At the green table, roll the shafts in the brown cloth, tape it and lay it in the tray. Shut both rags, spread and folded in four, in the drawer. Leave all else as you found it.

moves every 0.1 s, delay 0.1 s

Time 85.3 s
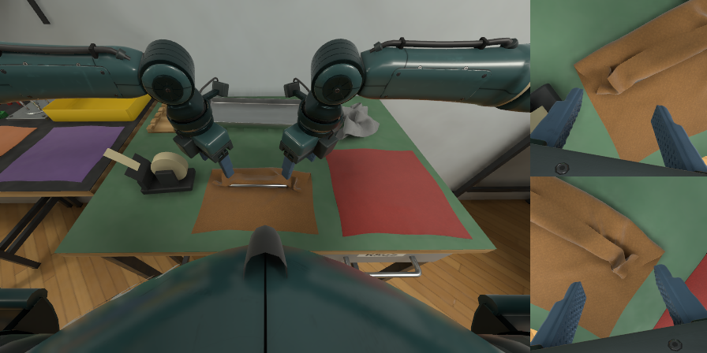C550 R519584327492599515573496568069e597528303 L473585328509599515571504430069e397524299 E500550

R496503510498481498500 L503503510498518502500e507500505
R495503510498481498500 L503502510498518502500
R496503510498482498500 L503502510499518502500
R496502510498482499505 L504502509499519502505
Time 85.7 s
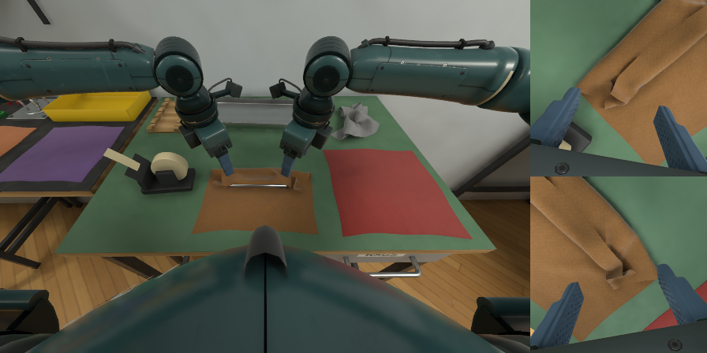C550 R517585332491599509551497586074e594530305 L475586333509599510550504413074e400525301 E500550

R496502510498482499500 L503503509498519502500
R496502510499482498500 L503502510498518502500
R496503510499482498500e489498505 L503502510498518502500
R496503510498482498505e491498504 L503503510498518502505
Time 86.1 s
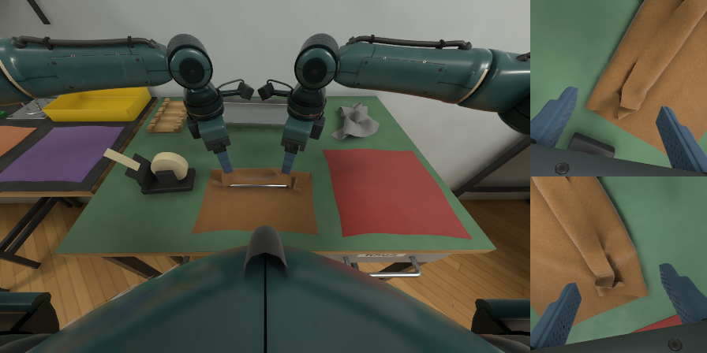C550 R516586336492600504526498597079e590531307 L476587337508600504524502403079e403527304 E500550

R496504509498482499500 L503504509499518502500
R496507509498483499500 L504506509499517501500
R491517511499489499500 L508517511499511501500
R487528513500495499500 L512528513499505501500e517510510
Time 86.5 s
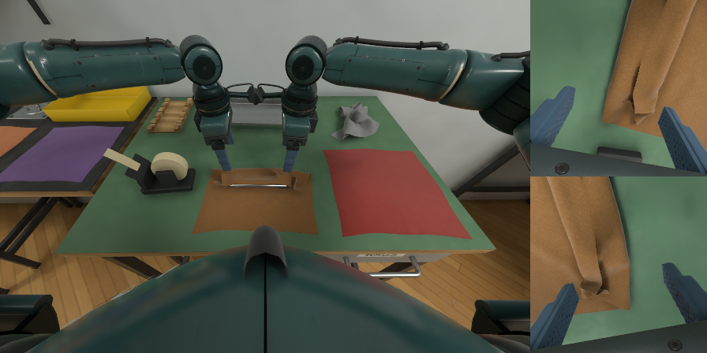C549 R513590341493600500503500600084e585534309 L478591341507600500501500400084e408530307 E500550

R488527511 L511528511
R493518507 L508518507
R496509502 L504509503
hold
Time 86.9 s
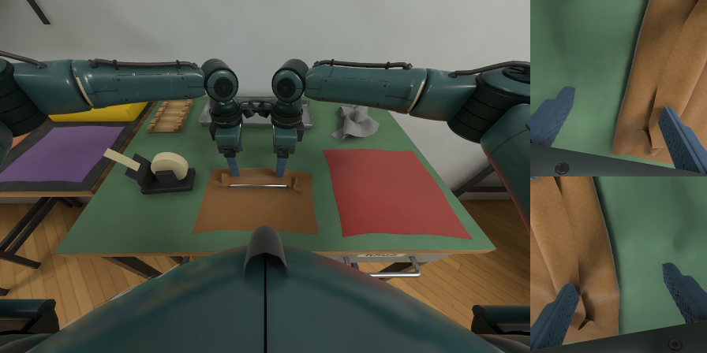C550 R510599344494600500501500600084e580538311 L482600344506600500499500400084e413533310 E500550

R500500500
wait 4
R500501500 L500501500
hold
R500502500 L500502500
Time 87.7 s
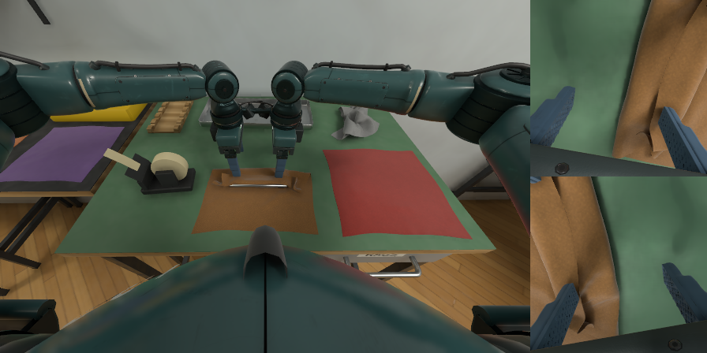C550 R510599344494600500502500600084e580538311 L482600344506600500499500400084e413533310 E500550

R500502500
R500502500 L500502500
hold
R500501500 L500502500
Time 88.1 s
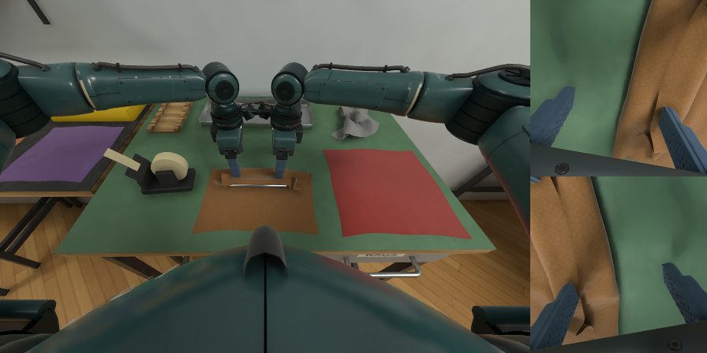C550 R510599344494600500502500600084e580538311 L482600344506600500499500400084e413534310 E500550

R500501500
R500501500
hold
hold
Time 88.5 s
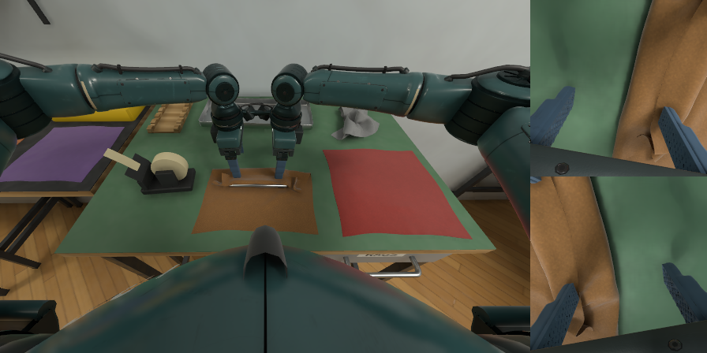C550 R510600344494600500502500600084e580539311 L482601344506600500499500400084e413534310 E500550

R500501499 L501500499
R499501498 L501501498500500499500
R499501496500499501500 L500502496
R499501494 L500502494
R500501493 L500501493
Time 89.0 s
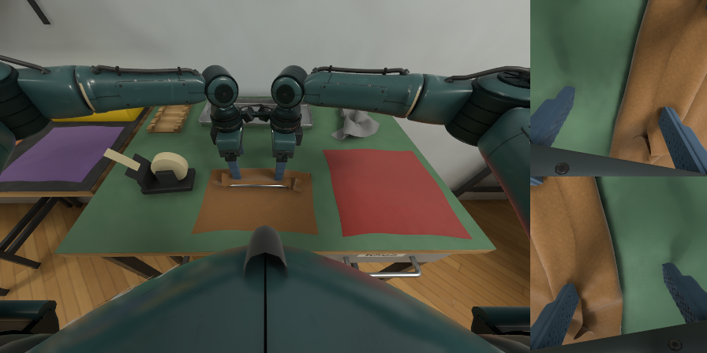C550 R509600342493600500501500600084e581539311 L482601343507600500499500400084e412534309 E500550

R500500493 L500500492
R500500493 L500500492
R500499492 L500500492
R500500493 L500500493
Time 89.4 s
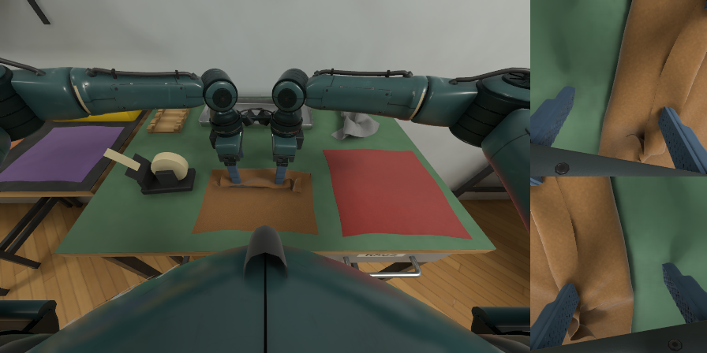C550 R509600339493600500501500600084e582539311 L482601339507600500499500400084e411534309 E500550

R500500493 L500500493
R500500495 L500500495
R500500497 L500500497
hold
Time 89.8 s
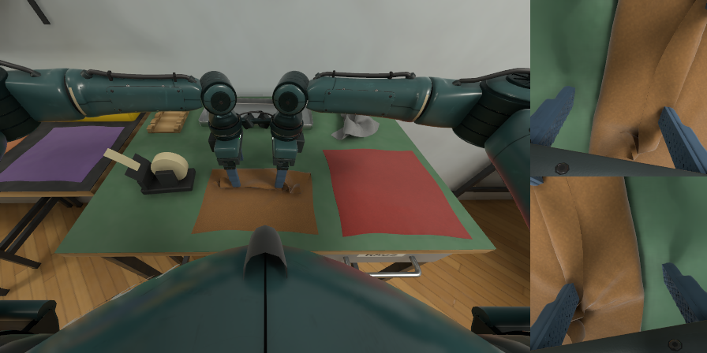C550 R509600337493600500501500600084e583539310 L482601337507600500499500400084e410534308 E500550

hold
hold
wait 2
R500500499 L500500499501501500500
R500500497500500500506 L500500498501501500506
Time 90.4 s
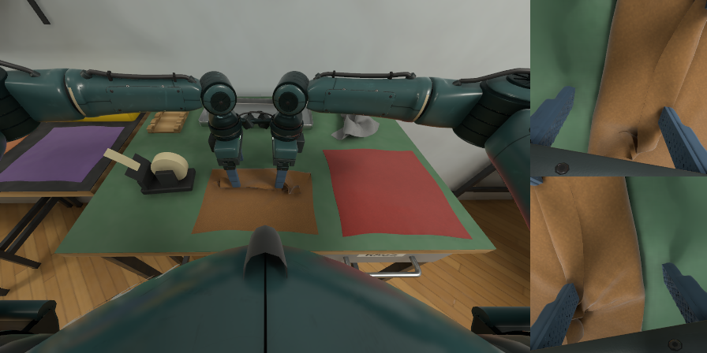C550 R509600337493600500501500600084e583539310 L482601337507600500499500400084e410534308 E500550

R501500496 L499501496
R501501495500501500508 L499502495500500500508
R500503494 L500503495
R500504495 L500504495
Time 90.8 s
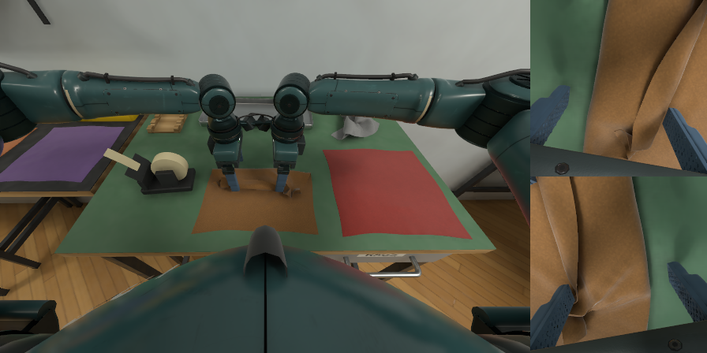C550 R510601335493600500502500600093e584539310 L482602335507600501498501400094e409534308 E500550

R500505496 L500505495
R500505496500500500507 L500505496500500500507
R500504495 L500504496
R500503495500500499505 L500502496500500500505
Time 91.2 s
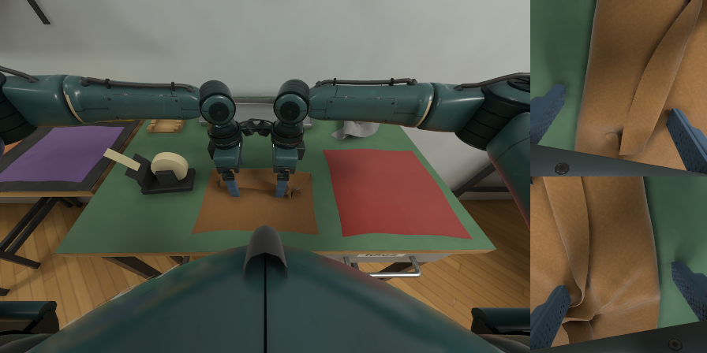C550 R509603333493600500502500600100e584540310 L482604333507600501498501400101e409535308 E500550

R500502495 L500501496
R500501496 L500501496
R500501497 L500501496
R500501498 L500501497
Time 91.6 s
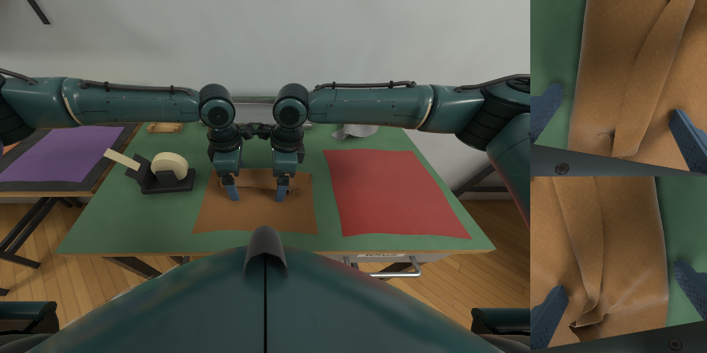C550 R509603331494600500502500600106e584540310 L482605331507600501498501400106e408535307 E500550

R500500499
hold
hold
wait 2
R500498500 L500498500
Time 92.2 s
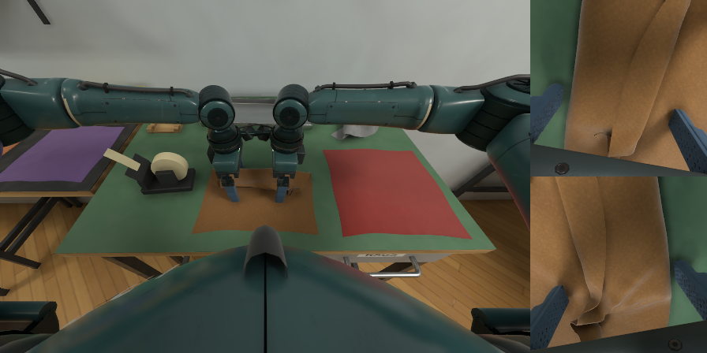C550 R509603331494600500502500600106e584541310 L482605331507600501498501400106e408535307 E500550

R500496500 L500496500
R500493499500499501500 L500493500
R500491499 L500490499499500500500
R500491497 L500490497e500491499
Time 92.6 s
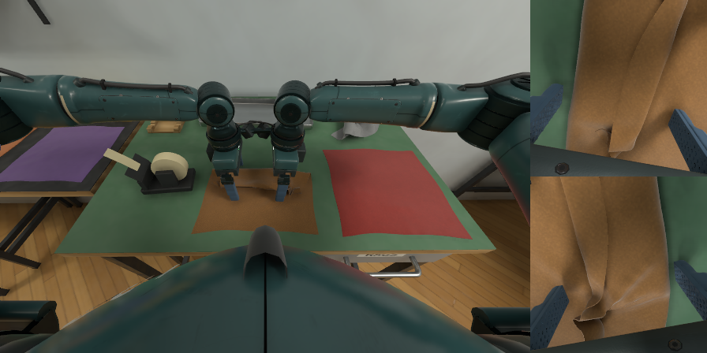C550 R509601330493600500501500600106e585539310 L482602331507600500498500400106e408534307 E500550

R500493494501500500497e502493499 L500493494500499500497e500492499
R501496491 L500496491
R500499489 L500499489500500500496
R500502489499500500497 L500501489
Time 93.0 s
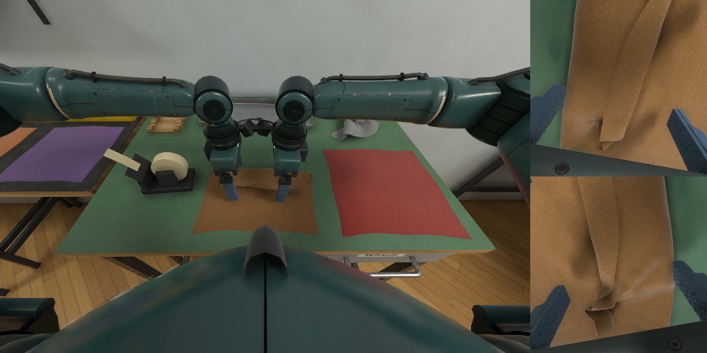C550 R510599327493600501501499600103e586538309 L482600327507600500499500400100e407532307 E500550

R500503491 L500503491
R500504494 L500504494
R500504498 L499504498
hold
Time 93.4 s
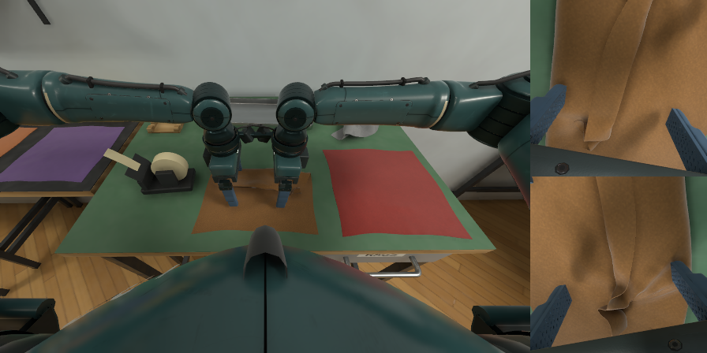C550 R509600324493600500501500600100e586538309 L482601325507600500499500400100e406533306 E500550

L500501500
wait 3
R500501499
L500501500
R500502500 L500502500
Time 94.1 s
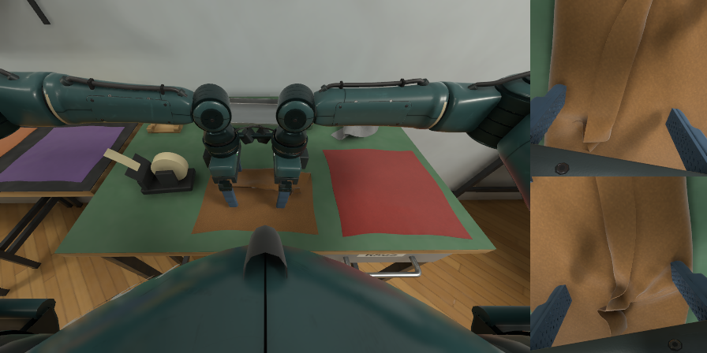C550 R509601324493600500501500600100e586539309 L482601325507600500499500400100e406533306 E500550

L500502500
R499502500 L500502500
R499502500 L500502500
R500502500
